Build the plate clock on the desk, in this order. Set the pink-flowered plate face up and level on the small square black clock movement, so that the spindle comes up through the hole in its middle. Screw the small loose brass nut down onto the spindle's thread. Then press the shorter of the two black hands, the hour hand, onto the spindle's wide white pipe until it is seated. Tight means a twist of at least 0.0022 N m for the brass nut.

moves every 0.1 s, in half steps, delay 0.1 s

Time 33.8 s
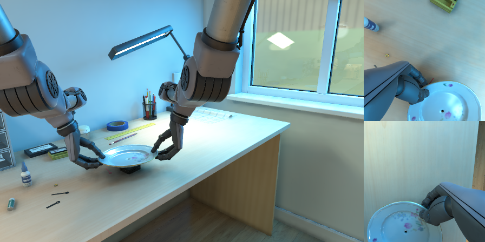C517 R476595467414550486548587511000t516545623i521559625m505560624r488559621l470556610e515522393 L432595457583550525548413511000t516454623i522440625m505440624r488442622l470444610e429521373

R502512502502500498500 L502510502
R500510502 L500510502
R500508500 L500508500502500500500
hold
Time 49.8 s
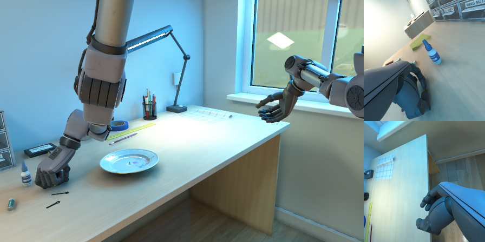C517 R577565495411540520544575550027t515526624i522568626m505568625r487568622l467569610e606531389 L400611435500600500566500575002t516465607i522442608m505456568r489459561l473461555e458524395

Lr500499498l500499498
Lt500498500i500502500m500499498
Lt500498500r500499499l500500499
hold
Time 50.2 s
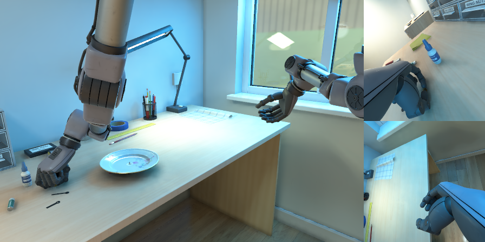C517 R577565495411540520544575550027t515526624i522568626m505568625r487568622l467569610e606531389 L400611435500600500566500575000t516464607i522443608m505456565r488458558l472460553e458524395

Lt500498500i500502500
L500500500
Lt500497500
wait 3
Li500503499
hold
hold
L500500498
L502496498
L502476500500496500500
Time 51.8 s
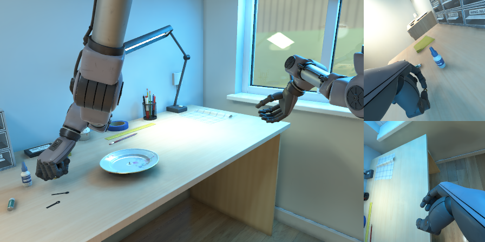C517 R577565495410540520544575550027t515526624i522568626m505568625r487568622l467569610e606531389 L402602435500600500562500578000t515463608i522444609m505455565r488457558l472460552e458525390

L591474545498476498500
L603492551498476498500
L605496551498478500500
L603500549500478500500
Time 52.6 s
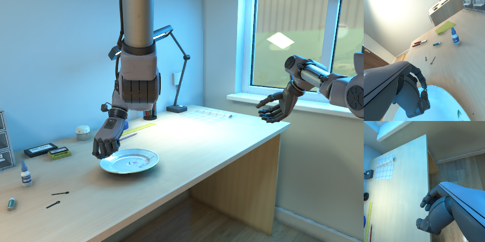C517 R577565495411540520545574550027t515526624i522568626m505568625r487568622l467569610e606531389 L440594454499600500534500594000t515463608i522444609m505455565r488457558l472460552e479524406

L557516529500488498500
L538524519500492500500
L527530511500496500500
L513520506
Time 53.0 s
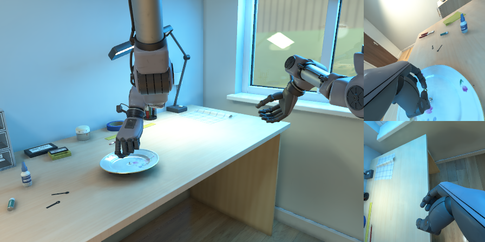C517 R577565495411540520544574550027t515526624i522568626m505568625r487568622l467569610e606531389 L453598461499600500525500597000t515463608i522444609m505455565r488457558l472460552e485521415

hold
L500500500
hold
hold
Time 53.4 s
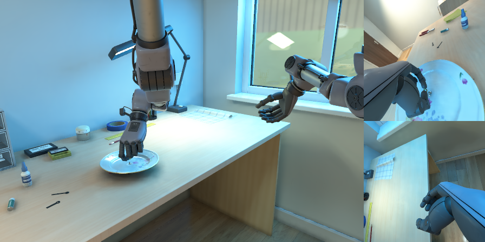C517 R577565495411540520544575550027t515526624i522568626m505568625r487568622l467569610e606531389 L455600462500600500524500597000t515463608i522444609m505455565r488457558l472460552e486519417

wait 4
L498502500
L498504502
L496506501
L498508502
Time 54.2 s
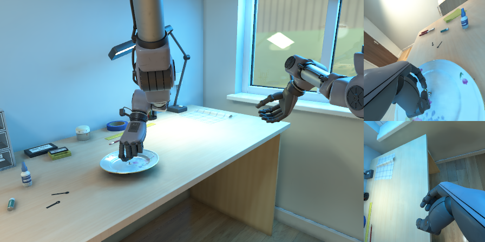C517 R577565495411540520544575550027t515526624i522568626m505568625r487568622l467569610e606531389 L455601462500600500524500597000t515463608i522444609m505455565r488457558l472460552e486519418

L498510502
L500510502
L500508500
L500508500
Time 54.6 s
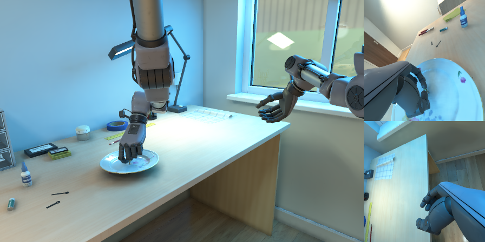C517 R577565495411540520544574550027t515526624i522568626m505568625r487568622l467569610e606531389 L455603462500600500524500597000t515463608i522444609m505455565r488457558l472460552e485518419

L500508500
L500508500
L500506500
L500506500
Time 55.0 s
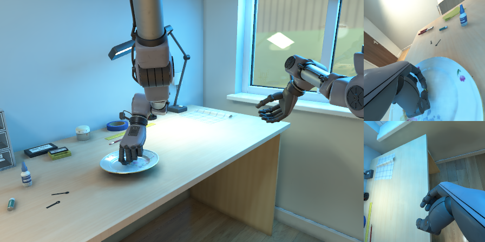C517 R577565495411540520544574550027t515526624i522568626m505568625r487568622l467569610e606531389 L455604462500600500524500597000t515463608i522444609m505455565r488457558l472460552e485517421

hold
L500500500
hold
hold
hold
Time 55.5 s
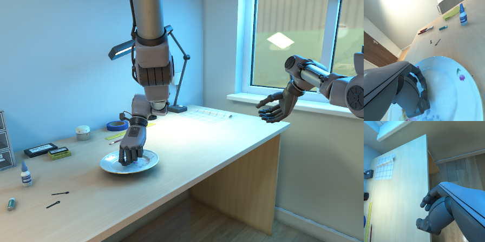C517 R577565495411540520544575550027t515526624i522568626m505568625r487568622l467569610e606531389 L455605462500600500524500597000t515463608i522444609m505455565r488457558l472460552e485517421

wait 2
L498500500500518498500
L498502498500540498500m500500499r500500499l500500499
L500502496500560500500t502495498
L500502496500576500500m500500499
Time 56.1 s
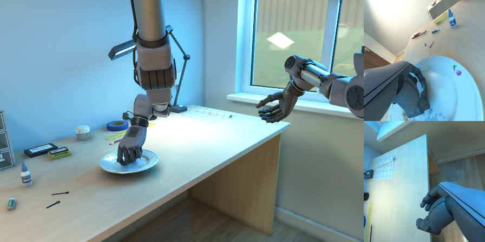C517 R577565495411540520544574550027t515526624i522568626m505568625r487568622l467569610e606531389 L454605462501600500542500591000t515463608i522444609m505455564r488457557l472460552e486519418

L500502496500584500500m500500499r500500499l500499499
L498502498502586502500
L498502498502586502500
L498502498502586500500
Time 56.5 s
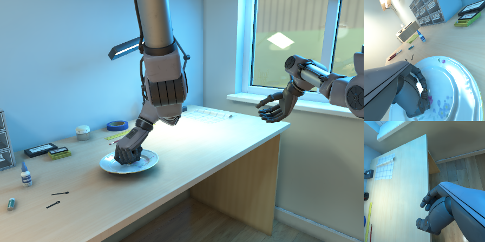C517 R577565495411540520544575550027t515526624i522568626m505568625r487568622l467569610e606531389 L454605462500600500585500553000t516463608i522444609m505455563r488457556l472460551e493526404

L498502498500586500500
L498502498500584500500
L498502498502586500500
L498502498502586500500
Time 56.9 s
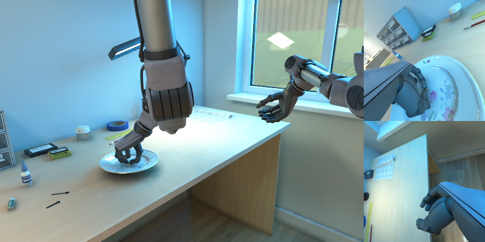C517 R577565495411540520544575550027t515526624i522568626m505568625r487568622l467569610e606531389 L454605461501600499600499493000t516463608i522444609m505455563r488457556l472460551e496530386

L500502500502584500500
L500502500502586500500
L500502500502588500500
L498502500502586500500
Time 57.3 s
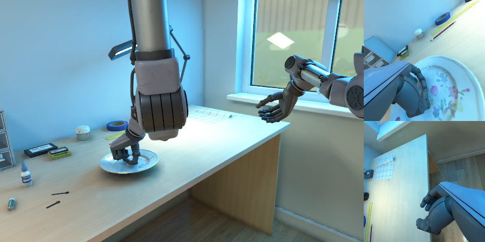C517 R577565495410540520544575550027t515526624i522568626m505568625r487568622l467569610e606531389 L453605462500600500578499437000t516463608i522443609m505455563r488457556l472460551e492531373

L498500500500586500500
L498500500500586500500
L498502502502586498500
L500502502502584498500
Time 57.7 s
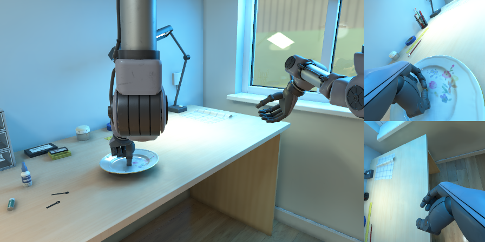C517 R577565495411540520544575550027t515526624i522568626m505568625r487568622l467569610e606531389 L453605462500600500526500404000t516463608i522443609m505455563r488457556l472460551e483531366

L500500502500584500500
L500500502500584500500
L502502502500584498500
L502502502498586498500
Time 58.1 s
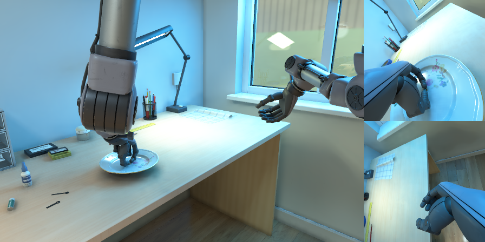C517 R577565495411540520544575550027t515526624i522568626m505568625r487568622l467569610e606531389 L453605462499600500467500406000t516463608i522443609m505455563r488457556l472460551e469530367

L502500502498588498500
L502500500500586498500
L502500500500586498500
L502502500498586498500
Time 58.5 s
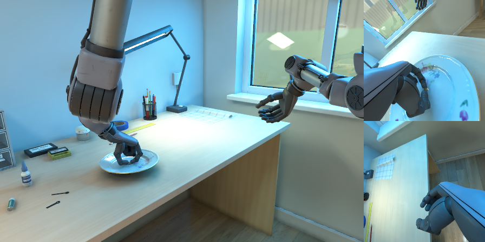C517 R577565495411540520544574550027t515526624i522568626m505568625r487568622l467569610e606531389 L453605463499600501418500442000t516463608i522443609m505455563r488457556l472460551e460527379

L502502500498586498500
L502500500498584500500
L502502500498584500500
L502502500498586500500
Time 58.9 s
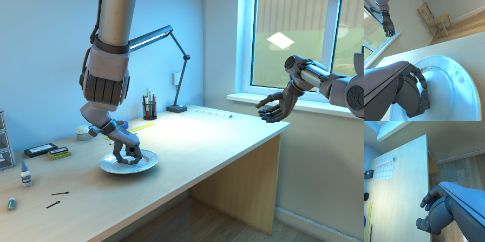C517 R577565495411540521544574550027t515526624i522568626m505568625r487568622l467569610e606531389 L454605463500600501400500500000t516463608i522443609m505455563r488457556l472460551e460523398

L502500498498586500500
L502500498500584500500t500496499i500505498
L502500498500574502500
L502500498498560502500
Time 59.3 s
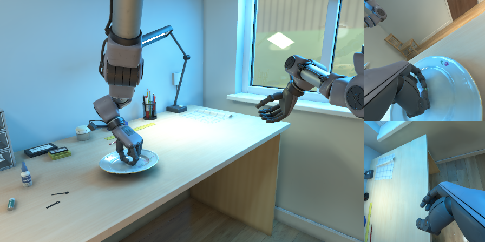C517 R577565495411540521544574550027t515526624i522568626m505568625r487568622l467569610e606531389 L454605463501600501417500556000t516463608i522443609m505455563r488457556l472460551e466516418

L502500498498534502500
L502500500498512500500
hold
hold
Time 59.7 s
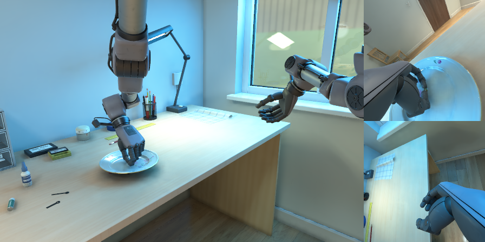C517 R577565495411540520544575550027t515526624i522568626m505568625r487568622l467569610e606531389 L454605463501600500431501573000t516463608i522444609m505455563r488457556l472460551e469512425

Lt501497499i500504498
Lt500499499i500501499
Lt500501500i500499500
hold
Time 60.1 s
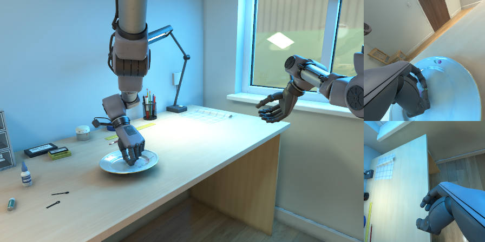C517 R577565495411540520544575550027t515526624i522568626m505568625r487568622l467569610e606531389 L454605463501600500431501573000t516463608i522444609m505455563r488457556l472460551e469511426

Lt500501500i500498500
Lt500502500i500498500
Lt500504500i500497500
Lt500505500i501495500m500501504r500501503l500501503
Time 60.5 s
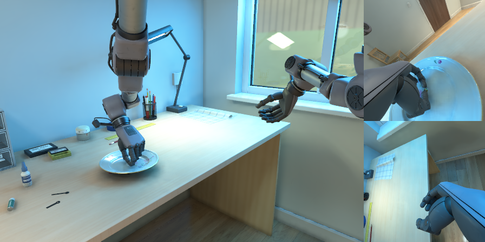C517 R577565495411540520544575550027t515526624i522568626m505568625r487568622l467569610e606531389 L454605463501600500431501573002t516465608i522441609m505455563r488457556l472460551e469511426

Lt500504500m500500506r500501505l500501504
Lt500503500m500500506r500501505l500501504
Lm500500506r500501506l500501504
Lm500501505r500501505l500501504
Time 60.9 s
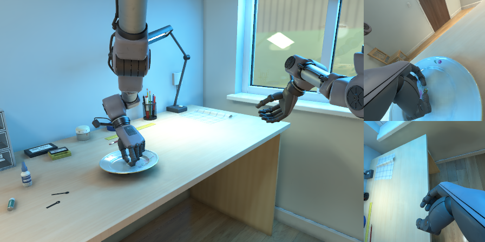C517 R577565495411540520544574550027t515526624i522568626m505568625r487568622l467569610e606531389 L454605463501600500431501573008t516470608i522437609m505456569r488459561l473461555e469511426

L500500500500496500500t500502500i500499500r500501504l500501504
L500496498500476500500t500504500i500496500
L498492498500450500500m500500501l500501501
L496494498500422500500
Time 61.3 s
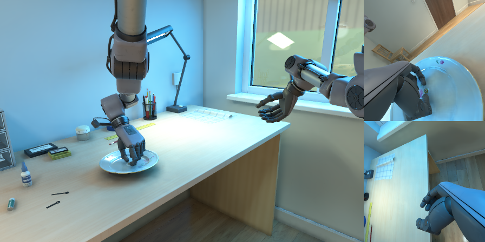C517 R577565495411540520544574550027t515526624i522568626m505568625r487568622l467569610e606531389 L455604463500600500423500564012t516473608i523434609m505457573r489460566l473462559e469513424

L496494500500404500500
L498496500500392500500
L498498500502392498500
L498500500502390498500
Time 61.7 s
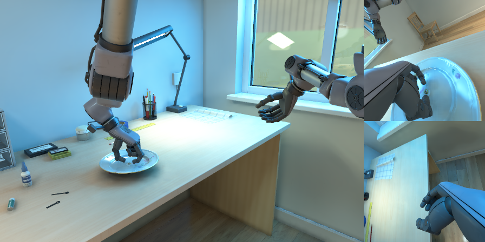C517 R577565495410540520544575550027t515526624i522568626m505568625r487568622l467569610e606531389 L454604462499600499400499500014t516474608i523433609m505456574r489460566l473463559e461522403

L498500500502388498500
L500500500502390498500
L500500500502388498500
L500500500502388500500
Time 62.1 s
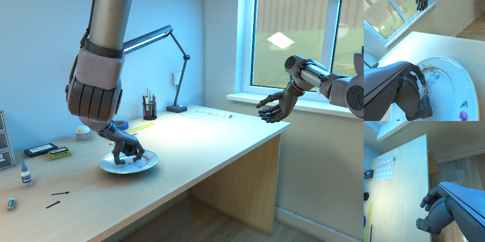C517 R577565495410540520544575550027t515526624i522568626m505568625r487568622l467569610e606531389 L453604462500600499430499429014t516474608i523433609m505456574r489460566l473463559e459527380

L498498498502390500500
L500498500502394500500
L500500500502398502500
L502500500502398502500
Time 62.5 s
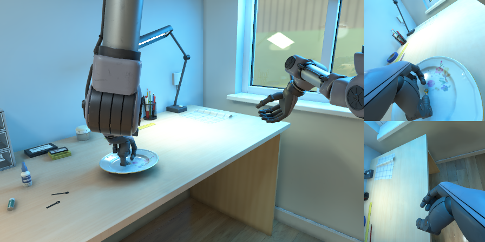C517 R577565495411540520544575550027t515526624i522568626m505568625r487568622l467569610e606531389 L453603462501600499499499400014t516474608i523433609m505456574r489460566l473463559e472530366

L502500498502398502500
L502500500500398502500
L502500500500394502500
L502498502500390504500
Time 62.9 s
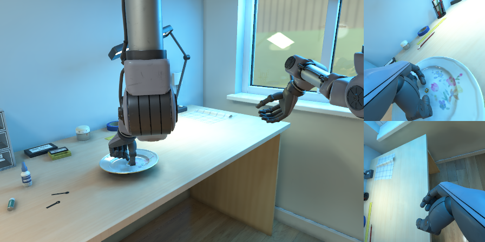C517 R577565495411540520544575550027t515526624i522568626m505568625r487568622l467569610e606531389 L453604461502600499566498425014t516474608i523433609m505456574r489460566l473463559e488531367

L502498500500388504500
L502498502500390502500
L502500502500388502500
L502500502498390502500
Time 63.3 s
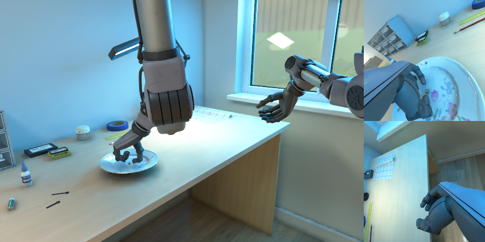C517 R577565495411540521545574550027t515526624i522568626m505568625r487568622l467569610e606531389 L453604461501600501600499495014t516474608i523433609m505456574r489460566l473463559e495531381

L504498500498388500500
L504498502498390500500
L502498502496388500500
L502498502496398500500
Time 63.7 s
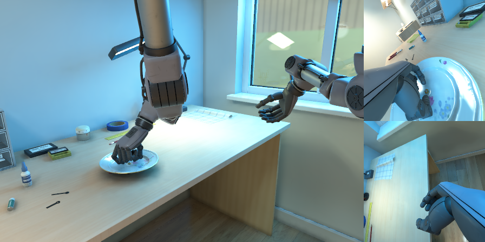C517 R577565495411540520544574550027t515526624i522568626m505568625r487568622l467569610e606531389 L454604461500600501573499568014t516474608i523433609m505456574r489460566l473463559e493526402

L500496502496416500500
L500498498498442500500
L500498500498474500500
hold
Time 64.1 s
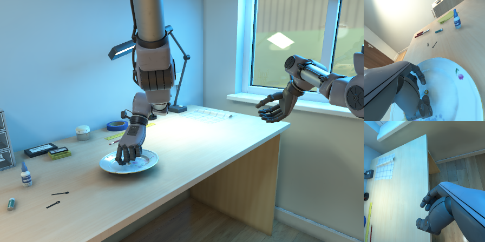C517 R577565495411540520544574550027t515526624i522568626m505568625r487568622l467569610e606531389 L454603462499600500529500596014t516474608i523433609m505456574r489460566l473463559e486519418

hold
hold
hold
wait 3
L498504500t500498500i500502500
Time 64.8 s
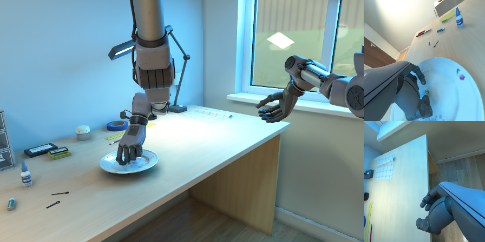C517 R577565495411540520544575550027t515526624i522568626m505568625r487568622l467569610e606531389 L454603462500600500529500596014t516474608i523433609m505456574r489460566l473463559e485518419

L498508500t500499500i500501500
L498510500t500496499i500503499m500500499r500500499l500500499
Lt500498500i500502500m500500501r500500501l500500501
Lt500497501i500504501m500500501l500500501
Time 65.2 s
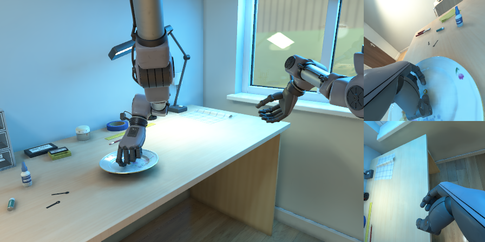C517 R577565495411540520544574550027t515526624i522568626m505568625r487568622l467569610e606531389 L454605462500600500529500596011t516472608i523435609m505456574r489460565l473463559e485518420

L500502500t500498501i500504501r500500501
Lt500497500i500505500
L500500500t500497500i500505500
Lt500497500i500505500m500500499
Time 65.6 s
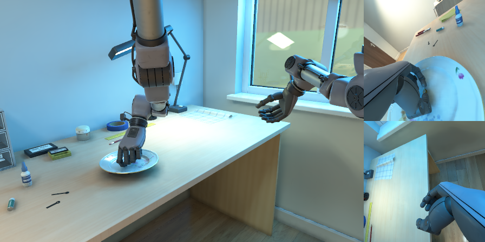C517 R577565495411540520544575550027t515526624i522568626m505568625r487568622l467569610e606531389 L454605462500600500529500596005t516469608i522440609m505456575r489460567l473463560e485517420

Lt500497500i500505500
Lt500497500i500505500
Lt500496500i500505500
Lt500500499i500501499
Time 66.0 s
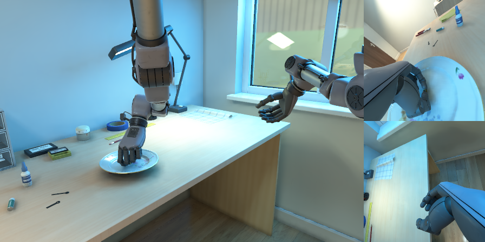C517 R577565495411540520544575550027t515526624i522568626m505568625r487568622l467569610e606531389 L454605462500600500529500596000t516466609i522446610m505456574r489460567l473463560e485518420

Lt501498498i500503498m500500499r500500499l500500499
Lt501497498i500504497m500500497r500500497l500500497
L500500500500502500500t501496499
L500500500500518500500i500505498m500500497r500500497l500500497
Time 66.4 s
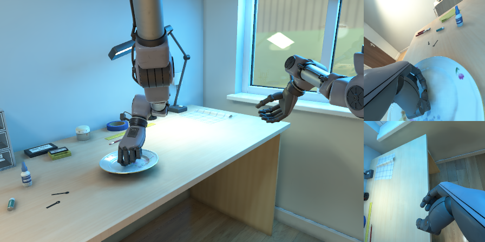C517 R577565495411540520544575550027t515526624i522568626m505568625r487568622l467569610e606531389 L454605461500600500529500596000t516465608i521446610m505456572r489460565l473463558e485518420

L500500500500538500500m500500497r500500497
L500500498500560500500m500500497l500499498
L500502498500574500500r500499498
L500502498500582500500
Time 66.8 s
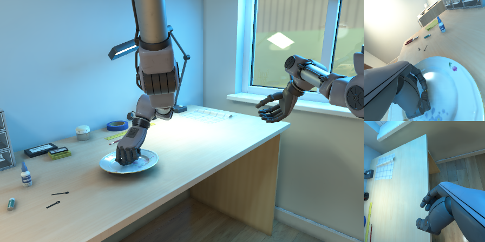C517 R577565495411540520544575550027t515526624i522568626m505568625r487568622l467569610e606531389 L454605462500600500558500581000t516465608i521446610m505456568r489460561l473462555e488521414

L500502498502584500500
L500502498502586500500
L500502498500584500500
L500502500500584500500
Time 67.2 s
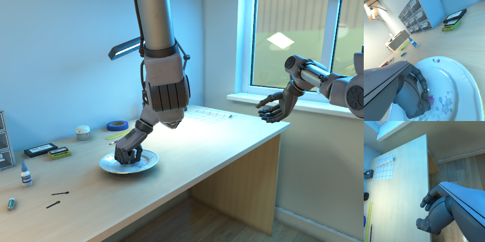C517 R577565495411540520544575550027t515526624i522568626m505568625r487568622l467569610e606531389 L453605461501600500594499534000t516465608i521446610m505456568r488459561l473462555e494528398

L498502500502586500500
L498502500502586500500
L498502498502584500500
L498502500502584500500
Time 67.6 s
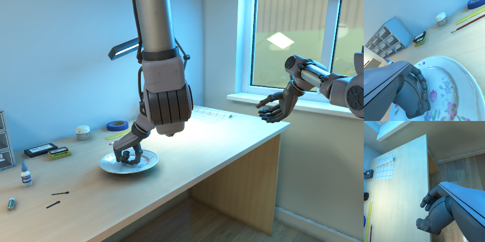C517 R577565495411540520544575550027t515526624i522568626m505568625r487568622l467569610e606531389 L453605462501600499597499474000t515465608i521446610m505456568r488459561l473462555e495531382

L500502500502584500500
L500502500502584500500
L500502500500586500500
L498500500500586500500
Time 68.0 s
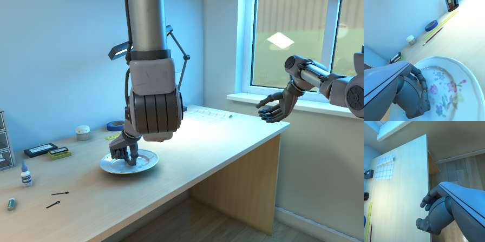C517 R577565495410540520544575550027t515526624i522568626m505568625r487568622l467569610e606531389 L453605462500600500565500424000t515465608i521446610m505456568r488459561l473462555e490531370

L498500500502584500500
L500502500502584498500
L500502502500586498500
L500502502500584498500
